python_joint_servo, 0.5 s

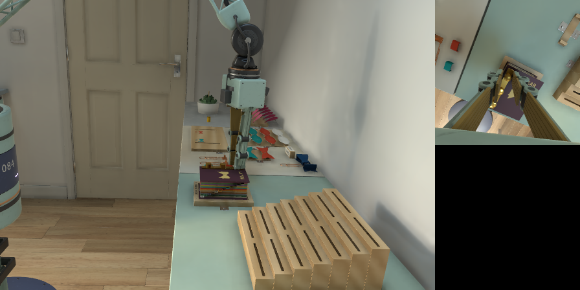R joints 2 45 102 0 34 -22, 817 -33 101, 0 0 -100, 35 -94 0, 25. Torso joints 149. Base. Camera 701 -1068 466, 5 95 -30, 100 -3 6
arm.servo_j([0.040, 0.783, 1.772, -0.004, 0.588, -0.392])
arm.gripper.move(0.025)
torso.move(0.149)
base.move(0.000, 0.000, 0.000)

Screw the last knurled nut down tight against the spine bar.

arm.servo_j([0.040, 0.782, 1.774, -0.005, 0.585, -1.208])
